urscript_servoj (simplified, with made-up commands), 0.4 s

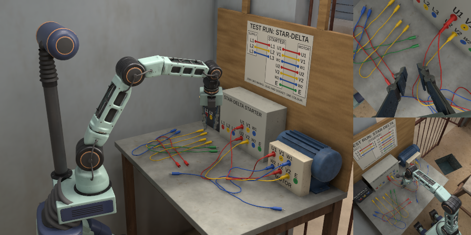R joints 7 24 14 80 8 70 -67, 578 101 188, 10 25 -96, 94 -34 1, 29. Torso joints 213. Base. Camera -121 -1508 949, 29 87 -38, 95 -32 -1
servoj([0.1198, 0.4165, 0.2526, 1.3928, 0.1470, 1.2237, -1.1609])
rq_move(202)
set_torso([0.213])
set_base([0.000, 0.000, 0.0000])

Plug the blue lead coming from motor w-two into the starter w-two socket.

servoj([0.2908, 0.3240, 0.3483, 1.6109, 0.1706, 1.2811, -1.8039])
